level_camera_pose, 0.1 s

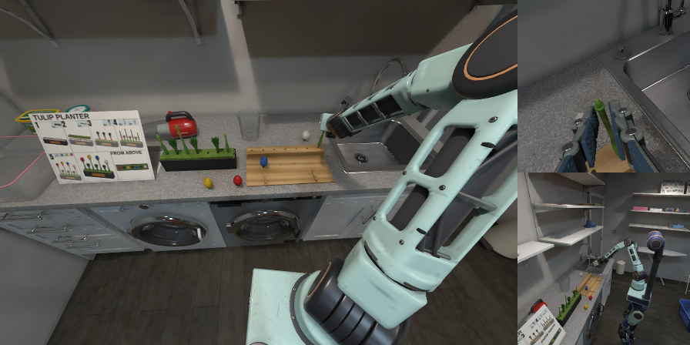R 300 463 670, 19 56 81, 97 0 -23, 17. Base. Camera 651, 0 77 64, 100 0 0
R575616417519556581597500477017 B500500500

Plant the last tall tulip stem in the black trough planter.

R575616417519556581597500477000
